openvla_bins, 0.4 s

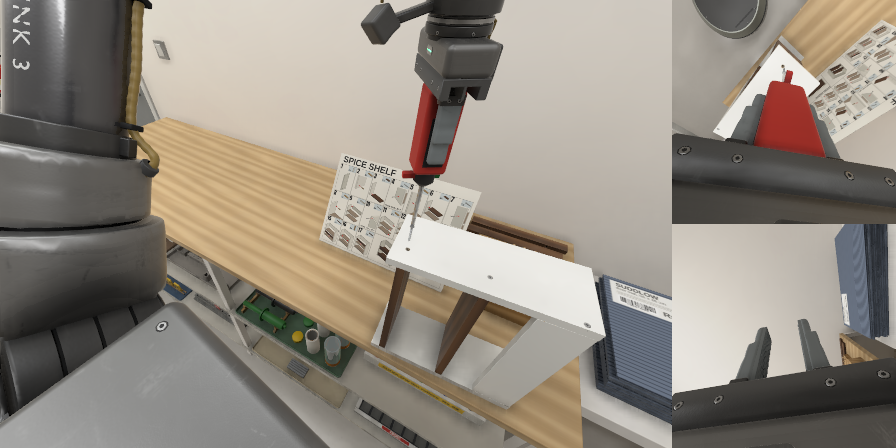R 603 481 28, 72 -46 51, 0 74 67, 32. L 124 -103 366, 2 74 67, -1 -67 74, 42. Base. Head 38 42. Camera 696, 0 -74 -67

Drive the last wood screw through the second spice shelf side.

128 128 128 128 128 128 74 128 133 129 128 128 128 74 128 128 128 128 128
